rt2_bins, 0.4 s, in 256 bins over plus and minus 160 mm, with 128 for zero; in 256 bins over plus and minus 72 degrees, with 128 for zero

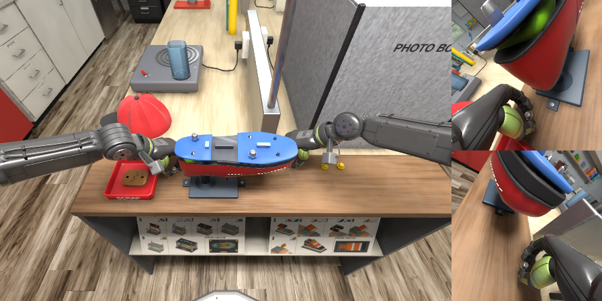R 513 -196 834, 0 -1 -100, 50 87 -1, 20, tips 15 29 124, 23 65 125, 6 64 125, -10 40 66, -21 39 59. L 489 155 835, -2 0 -100, -77 64 1, 20, tips 15 -29 124, 24 -64 126, 7 -64 125, -9 -40 66, -21 -39 60. Base. Head 0 50. Camera 100 0 1387, 64 0 -77, 0 -100 0

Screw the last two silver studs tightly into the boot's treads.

0 127 128 128 127 128 129 226 128 130 128 128 125 128 128 126 128 128 128 128 128 128 128 128 128 128 128 128 129 218 128 126 128 128 131 128 128 130 128 128 128 128 128 128 128 128 128 128 128 128
